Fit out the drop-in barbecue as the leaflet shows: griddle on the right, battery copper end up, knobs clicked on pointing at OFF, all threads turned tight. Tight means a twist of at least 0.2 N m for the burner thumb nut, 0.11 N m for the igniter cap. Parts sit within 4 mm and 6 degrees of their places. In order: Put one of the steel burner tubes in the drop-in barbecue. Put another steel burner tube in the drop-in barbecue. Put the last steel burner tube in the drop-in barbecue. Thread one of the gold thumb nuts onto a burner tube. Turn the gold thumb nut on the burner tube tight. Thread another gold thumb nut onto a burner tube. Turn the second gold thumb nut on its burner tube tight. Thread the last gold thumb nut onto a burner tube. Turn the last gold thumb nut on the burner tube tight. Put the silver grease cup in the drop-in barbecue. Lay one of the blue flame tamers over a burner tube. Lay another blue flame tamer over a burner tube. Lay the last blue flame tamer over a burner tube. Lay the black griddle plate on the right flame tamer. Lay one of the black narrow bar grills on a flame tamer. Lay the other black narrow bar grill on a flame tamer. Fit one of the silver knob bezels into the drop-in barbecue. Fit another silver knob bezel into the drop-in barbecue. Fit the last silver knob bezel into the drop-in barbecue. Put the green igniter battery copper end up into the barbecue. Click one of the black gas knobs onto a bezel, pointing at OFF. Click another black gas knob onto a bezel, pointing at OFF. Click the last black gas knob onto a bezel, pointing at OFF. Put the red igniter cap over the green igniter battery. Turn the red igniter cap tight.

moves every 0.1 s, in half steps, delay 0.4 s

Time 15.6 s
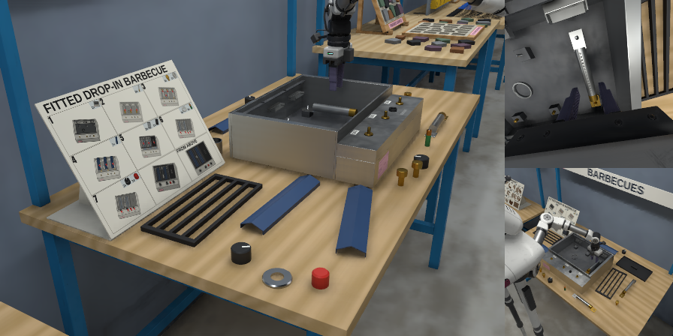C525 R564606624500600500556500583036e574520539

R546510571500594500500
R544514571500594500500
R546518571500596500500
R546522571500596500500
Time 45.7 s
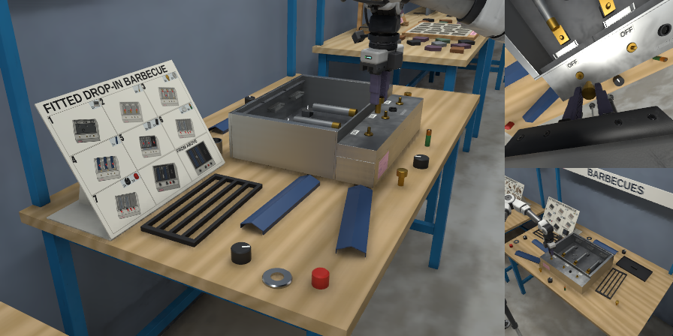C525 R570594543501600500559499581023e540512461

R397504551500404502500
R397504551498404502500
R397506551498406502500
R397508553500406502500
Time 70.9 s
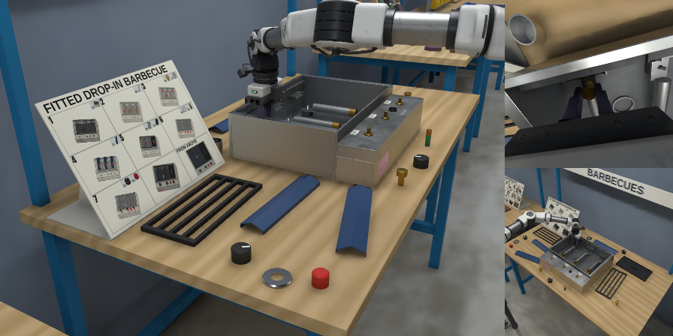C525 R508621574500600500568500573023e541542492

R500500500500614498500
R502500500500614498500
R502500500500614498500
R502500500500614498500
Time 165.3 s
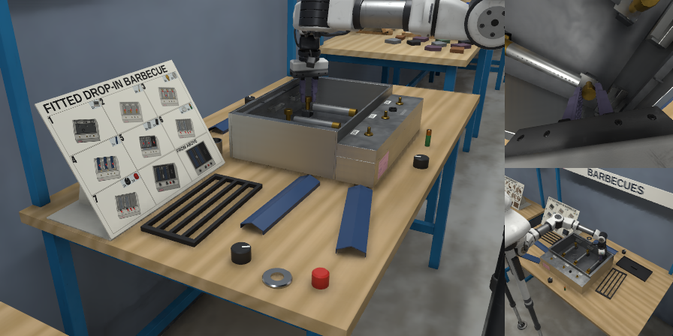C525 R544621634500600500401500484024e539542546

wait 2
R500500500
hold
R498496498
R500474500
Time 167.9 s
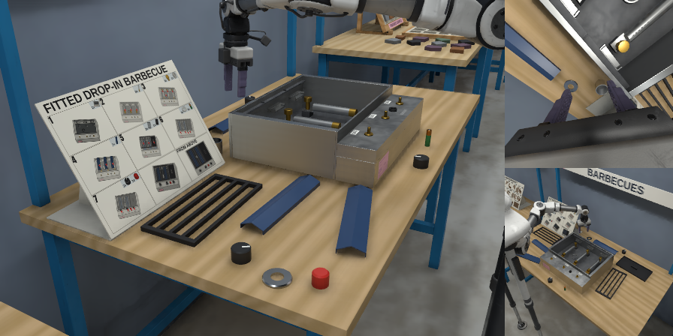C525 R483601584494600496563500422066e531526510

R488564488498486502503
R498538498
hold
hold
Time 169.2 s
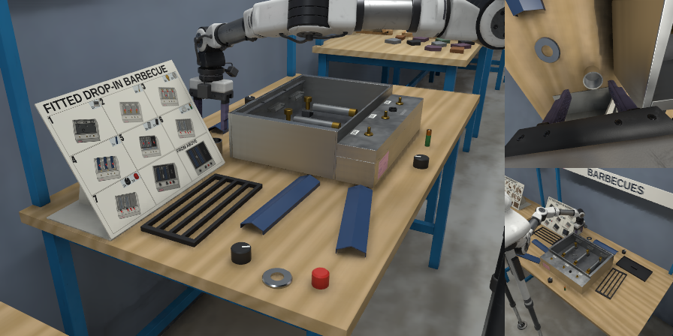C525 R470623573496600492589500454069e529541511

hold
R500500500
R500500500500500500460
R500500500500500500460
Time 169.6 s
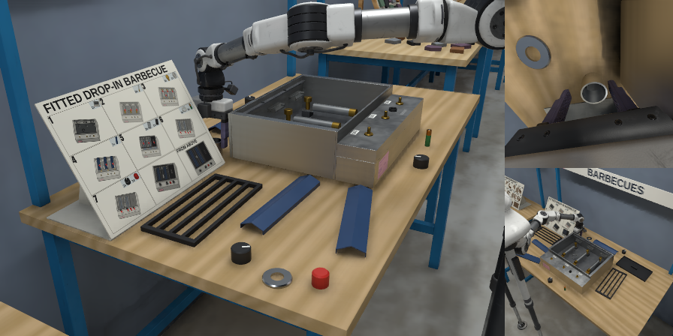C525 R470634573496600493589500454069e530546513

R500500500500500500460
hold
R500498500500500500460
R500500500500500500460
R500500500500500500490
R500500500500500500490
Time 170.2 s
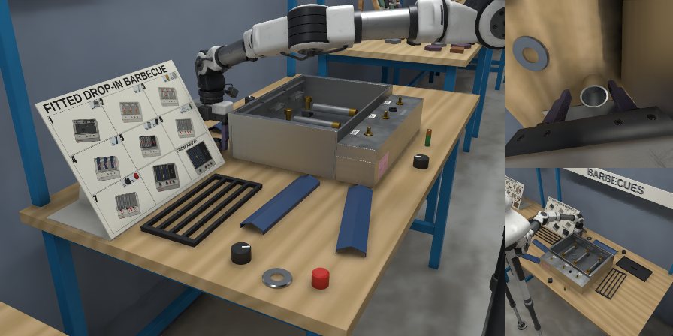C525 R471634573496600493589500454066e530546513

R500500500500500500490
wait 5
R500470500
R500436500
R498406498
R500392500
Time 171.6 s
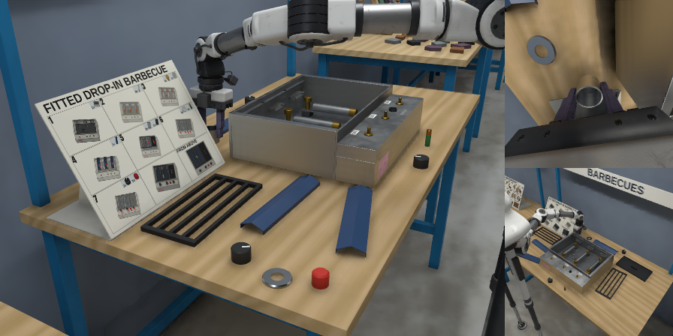C525 R470620572496600493589500454043e529536509

R500456500
hold
R500500500
hold
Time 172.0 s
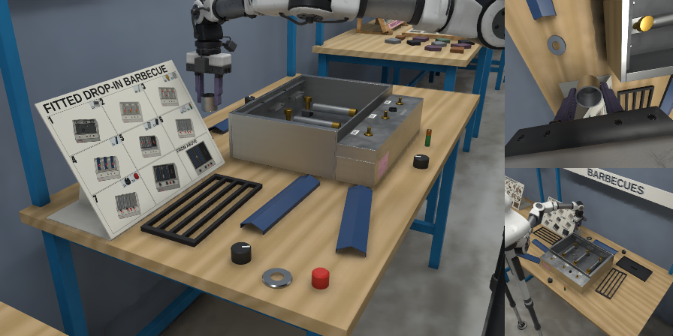C525 R471598572496600493589500454043e531526508

B499500500
B493496500
B482488500
B469480500
B458473500
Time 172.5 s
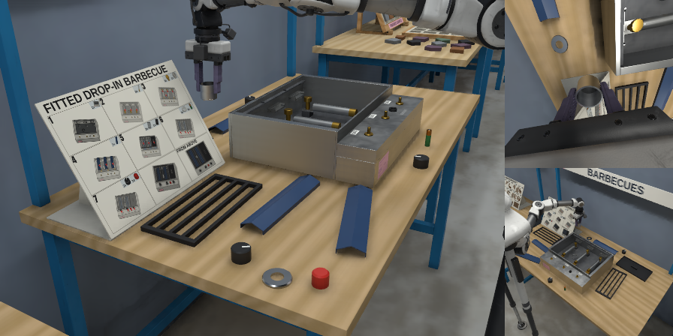C525 R471594572496600493589500454043e531525508

B452469500
B450467500
B451468500
B457471500
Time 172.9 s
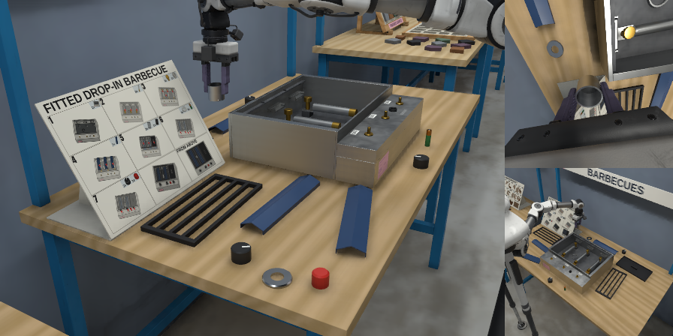C525 R481594573497600493589500454043e544525509

B466478501
B478486501
B491494500
hold
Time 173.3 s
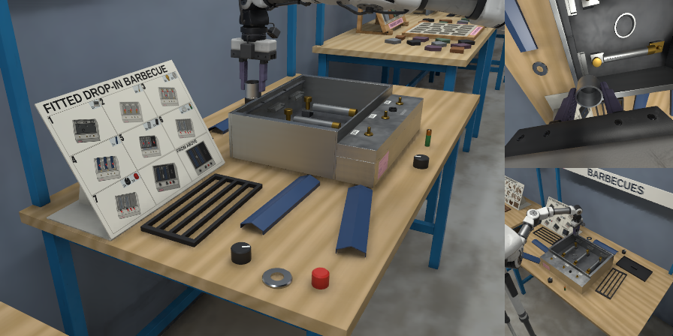C525 R506594574496600493589500454043e569525510

hold
hold
hold
hold
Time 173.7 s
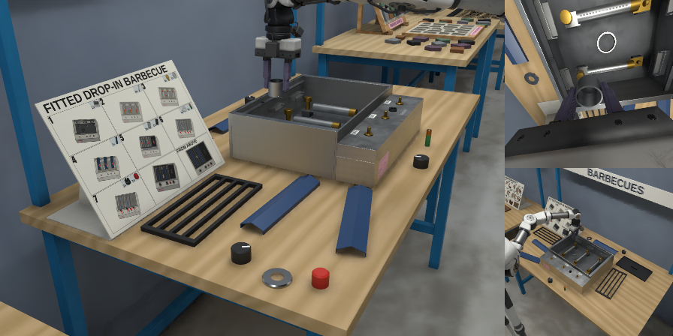C525 R516594575496600493589500454043e576525510

hold
hold
hold
R520502501500472500500
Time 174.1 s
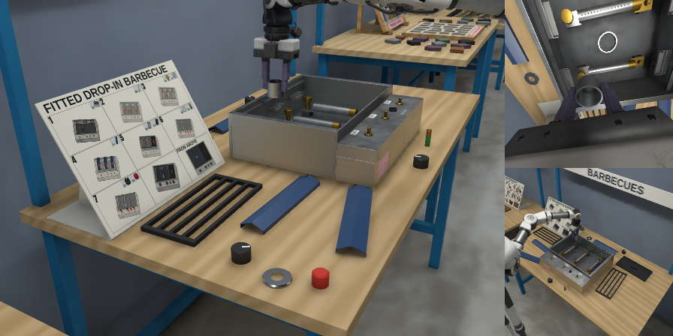C525 R515594575496600493589500454043e575525510

R542506505500442500500
R554508505500424500500
R558506504500416500500
R560508506500414500500
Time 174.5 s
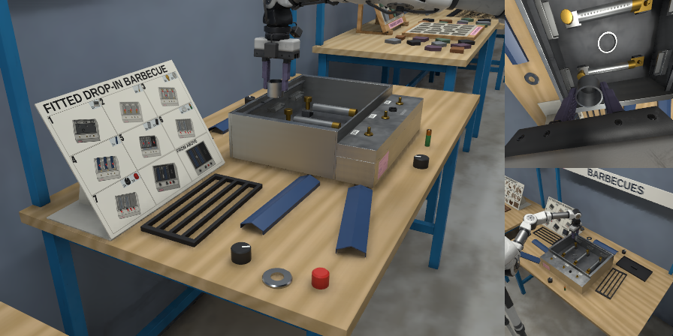C525 R516594575497600493592500460043e575524510

R558512506500416500500
R548524505502430500500
R536542505502450500500
R520556501500474498500
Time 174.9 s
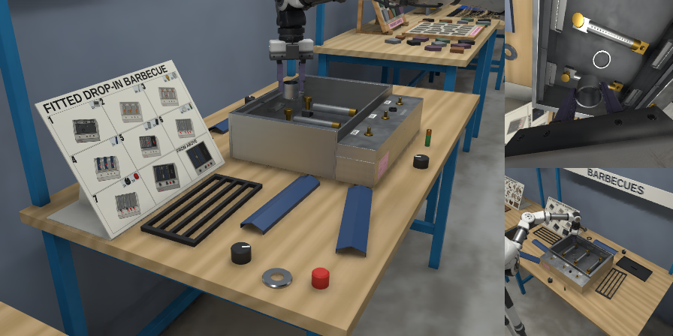C525 R528596576501600492598500518043e576521506

R506562502500490498500
R500562500
R500564500
R500560500
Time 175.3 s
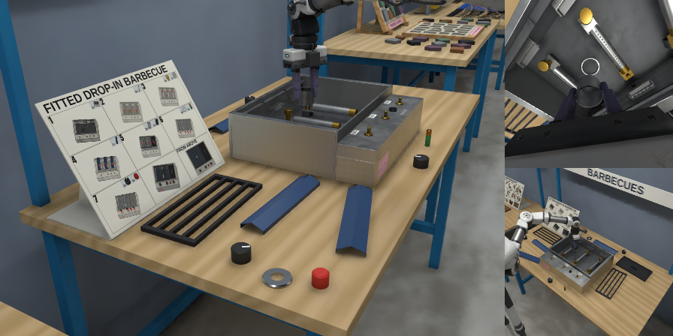C525 R536604577504600494585500553043e576522504

R500552500
R500530500
R500510500
hold
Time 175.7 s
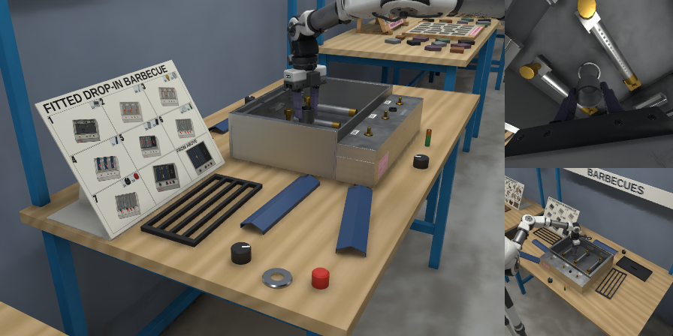C525 R536617577505600494584499554043e575529506

hold
hold
hold
hold
R500512502
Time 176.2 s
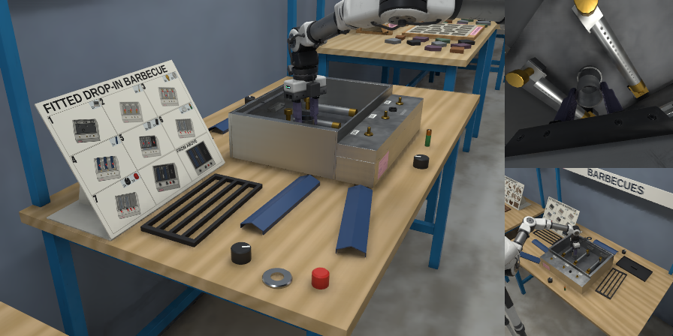C525 R536621577504600494584500554043e574531506

R502526504
R502532504
R502526504
R502520502
R500518502
R500512500
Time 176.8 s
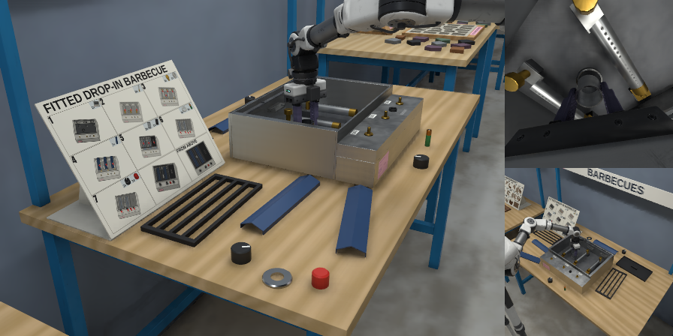C525 R537626577505600494584500554043e574534507

hold
hold
R500502500500500500512
hold
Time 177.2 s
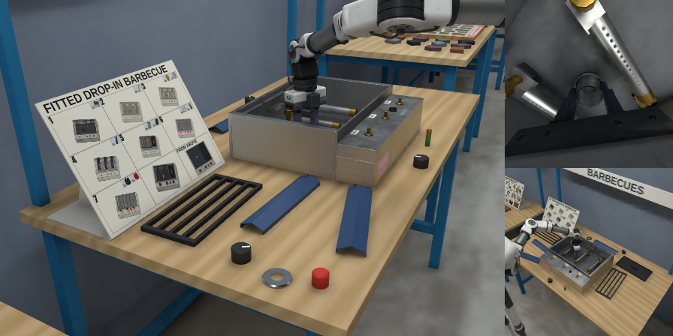C525 R537629578504600494584500554043e574536508

hold
hold
hold
hold
R500486500
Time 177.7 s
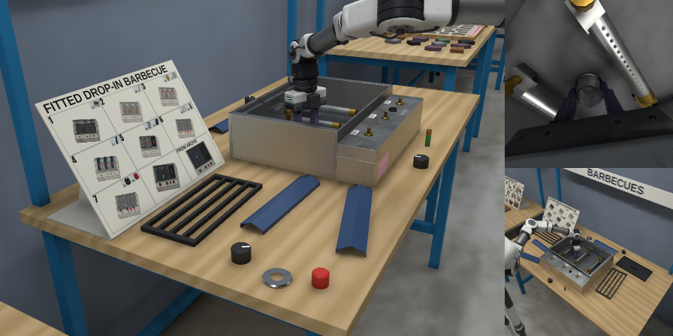C525 R537629578504600494584500554048e574536508

R500462500
R498432500
R500408500
R498402490500504500500
R495408476500512500500
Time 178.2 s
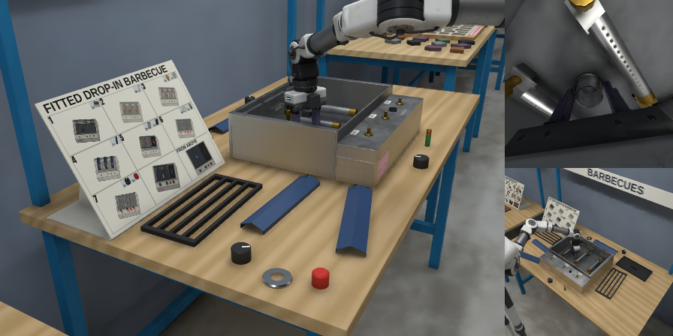C525 R537628578504600494584500554055e574534508

R491432450500526500504e513452456
R484460418502540500500
R481482398504548502507
R481490394504552502500
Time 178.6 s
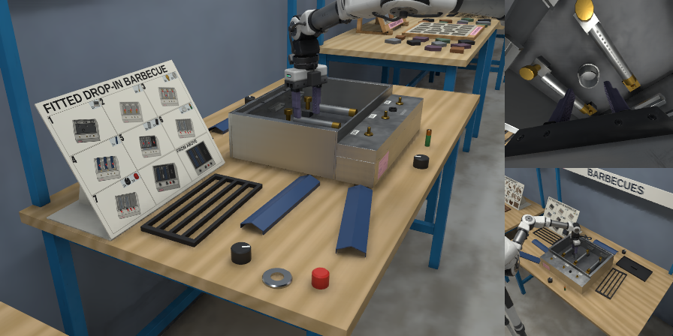C525 R536609576504600494585500552055e576523503

R481492394502552500508
R479494395502552500500
R479500395502552500500
R481506394502552498500
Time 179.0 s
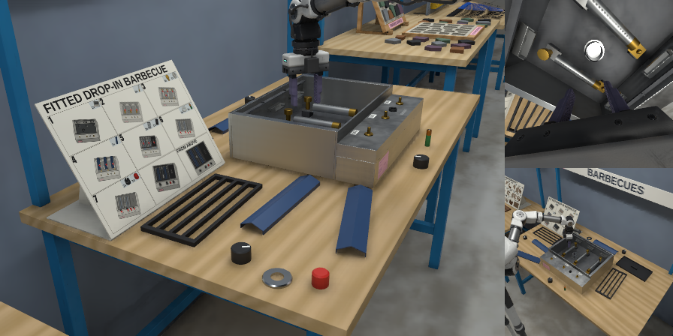C525 R534601559501600495597500525062e580517486

R483520398502550498505
R483538404504548498500
R486560414502542498500
R486574426502536500500
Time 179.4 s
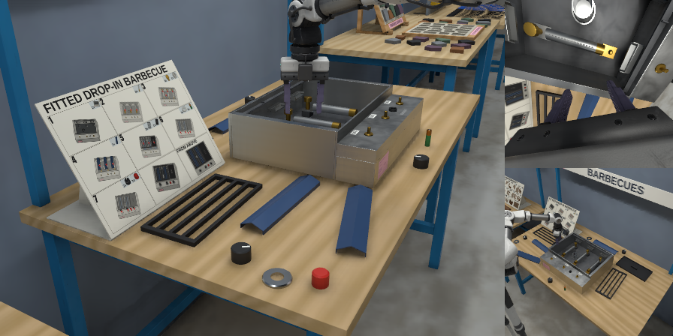C525 R529601537499600497599501487065e586518469

R491576446502528500500
R495566464500518500500
R498544482500508500503
R500520494500502500500
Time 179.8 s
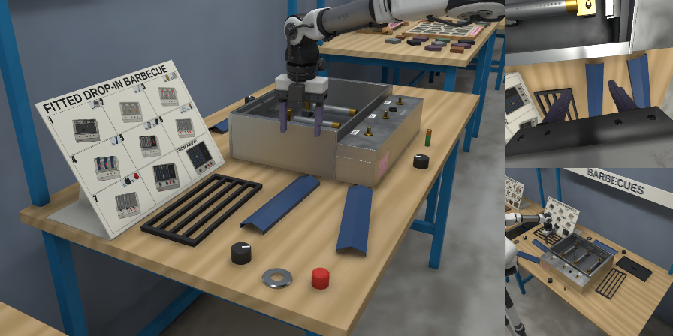C525 R526610518500600499589500455070e590526458

hold
hold
R500500500500500500503
hold
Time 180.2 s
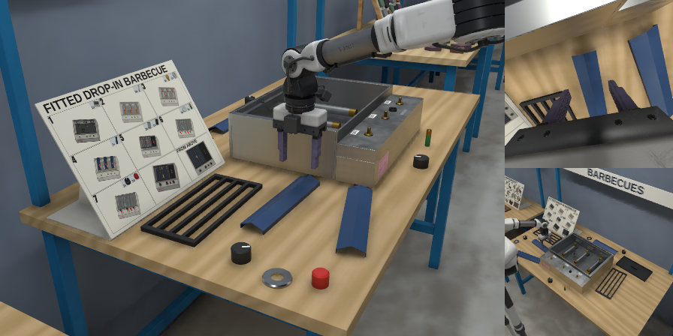C525 R525622511500600500584500445070e591532456

hold
hold
hold
hold
R487508480
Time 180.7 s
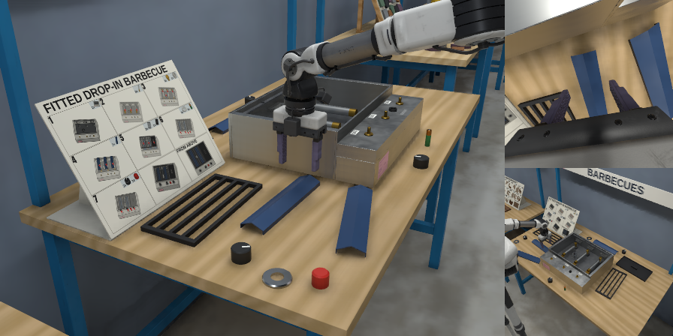C525 R525622511500600500584500445073e591532456

R473520461
R462530441
R458538435
R467548447
R481558468498500500500
R492552486
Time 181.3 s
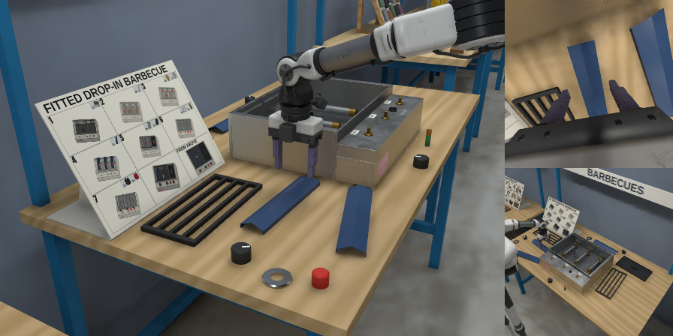C525 R520625504500600500584500445073e591536456

R496540496
R500520500
R500506500
hold
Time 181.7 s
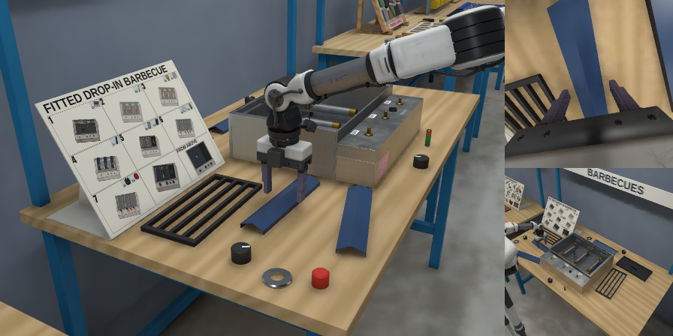C525 R515636496500600500584500445073e590543457

R500502502500500500460
R500502502500500500460
R500502502500500500460
hold
R502502498500500500460
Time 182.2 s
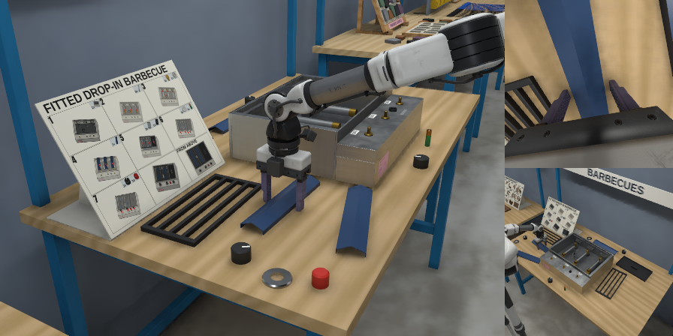C525 R515638496500600500584500445073e589545457

R502502498500500500490
R500502500500500498490
R500502500500500498490
R500502500500500500500
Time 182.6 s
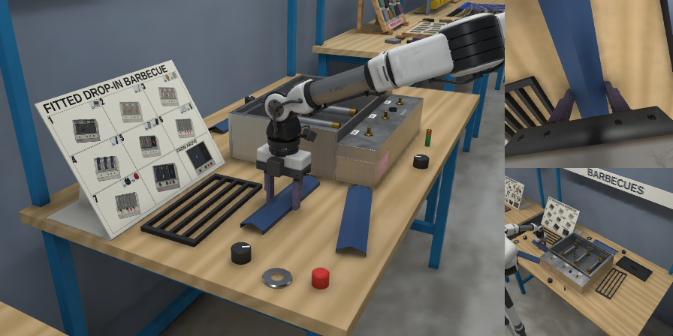C525 R515638496499600500584501445056e590545457

hold
hold
hold
hold
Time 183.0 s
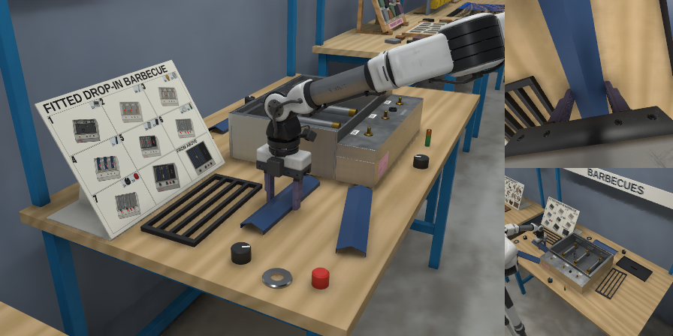C525 R515638496499600500584501446055e590545457

R500476500
R500446500
R498412500
R500396500
R500388504500502500500
R502392514500508498500
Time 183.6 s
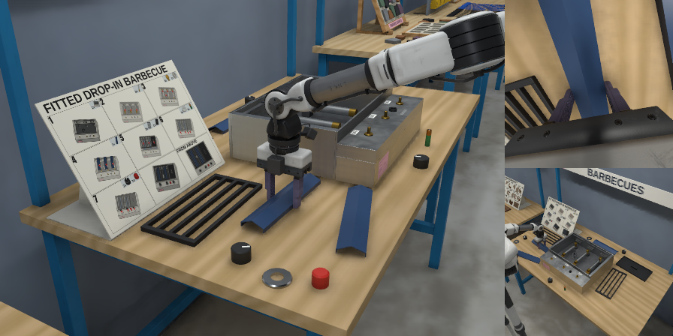C525 R515633496500600500584500445055e590542456

R507404538500526498500
R512422564500542500500
R514452588500556500500
R517478602500566500500
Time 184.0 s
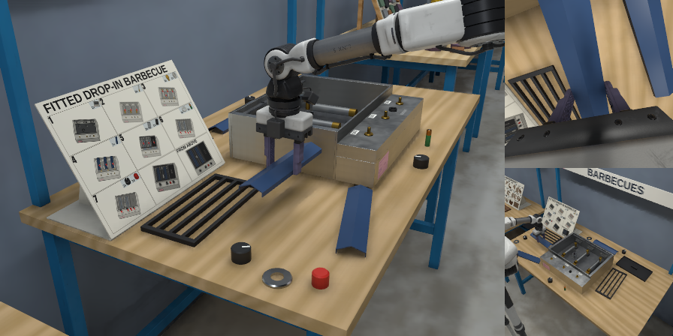C525 R516611497500600500582500443055e592530455

R521496607500570500500
R521500609500570500500
R521502609500570500500
R521502609500570500500
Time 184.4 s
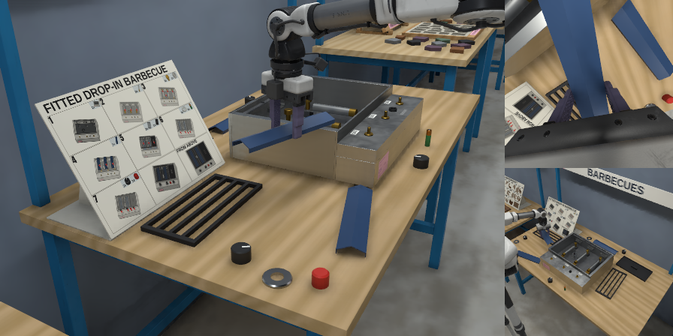C525 R519600514500600500555500416055e589524460

R521502607502570500500
R521502607502570500500
R519504606500570500500
R519510598500564500500
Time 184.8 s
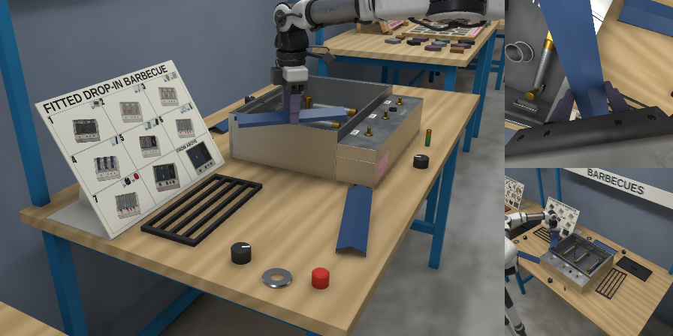C525 R523601537500600499506500400055e583526471

R512526566500542500500
R507538528500520502500
R502528506
R500510500502500500500
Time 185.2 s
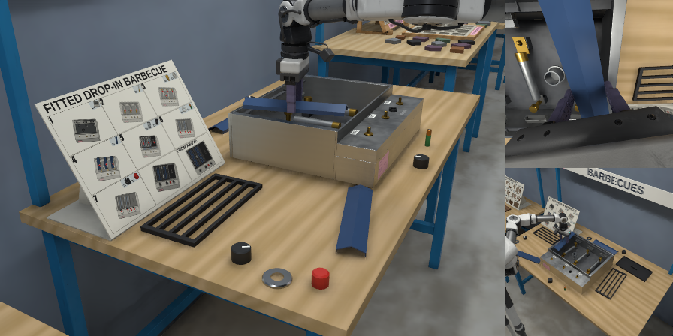C525 R527602559500600500457500410055e578530485

hold
hold
hold
hold
